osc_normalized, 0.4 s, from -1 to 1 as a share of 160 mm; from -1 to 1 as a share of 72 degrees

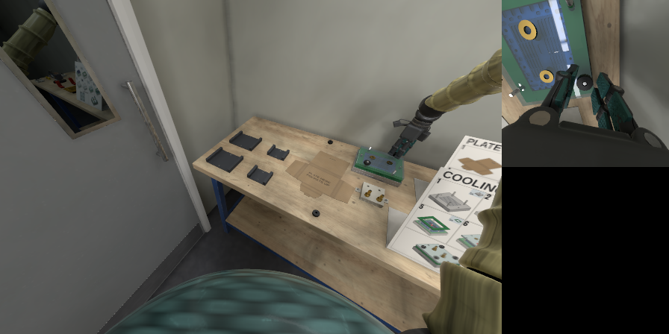R 788 -684 86, 0 0 -100, 54 -84 1, 35. Base. Camera 132 2 596, 72 3 -70, 4 -100 0

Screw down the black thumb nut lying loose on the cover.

[0.000, 0.000, -0.002, -0.001, 0.000, 0.699, 0.38, 0.000, 0.000, 0.000]
